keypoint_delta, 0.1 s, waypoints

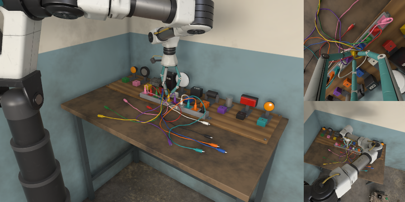R 81 517 1118, 0 100 0, 44 0 90, 26, tips 0 -20 200, 17 10 200, -17 10 200. Base. Camera 608, -1 46 89, 100 1 0

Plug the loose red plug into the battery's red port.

R479462488502499504498499496t500499500i500500500m500500500 B500500500
